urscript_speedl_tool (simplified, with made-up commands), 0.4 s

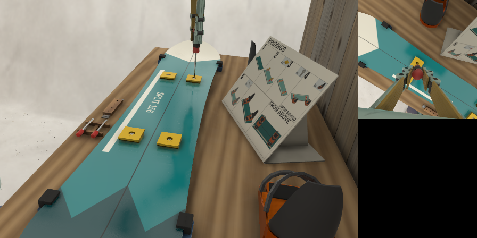R 89 294 1303, 5 100 1, 26 0 -97, 32. Base. Camera 483, 3 46 89, 100 -7 0

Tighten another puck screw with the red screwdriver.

speedl(in_tool([0.002, 0.009, 0.000, 0.07, 0.00, -1.46]), a=5)
rq_move(221)
set_base([0.000, 0.000, 0.000])
